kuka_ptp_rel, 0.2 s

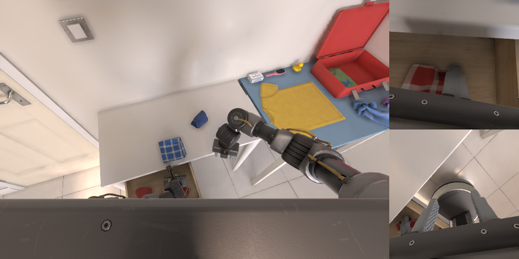R joints 38 15 -64 73 -83 -51 -31, 426 -144 832, -2 -6 -100, -25 -97 6, 60. L joints 11 7 -82 54 28 -44 69, 367 102 673, 53 6 -85, 12 -99 0, 0. Torso joints 947. Base. Head 0 60. Camera 117 0 1626, 50 0 -87, 0 -100 0

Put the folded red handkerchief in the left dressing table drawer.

R: PTP_REL {A1 -0.01, A2 -0.01, A3 -0.01, A4 0.07, A5 -0.07, A6 -0.04, A7 0.11}
L: PTP_REL {A1 -0.07, A2 1.17, A3 -0.50, A4 2.59, A5 0.66, A6 -1.03, A7 -1.14}
